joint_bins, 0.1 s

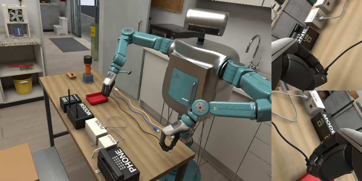R joints 108 65 -120 119 54 -42 41, 488 -270 928, 5 -9 -99, 89 46 0, 8, tips 16 36 124, 22 59 125, 4 59 126. L joints 100 67 -111 124 48 -49 48, 470 260 928, 5 9 -99, -91 41 0, 8, tips 16 -35 123, 20 -59 125, 4 -58 125. Torso joints 307. Base. Camera 1002 666 1520, -55 -70 -46, -82 57 10

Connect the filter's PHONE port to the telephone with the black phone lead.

128 128 128 128 128 128 128 0 128 128 128 128 128 128 128 128 128 128 128 128 128 128 128 128 0 128 128 128 128 128 128 128 128 128 128 143 137 128
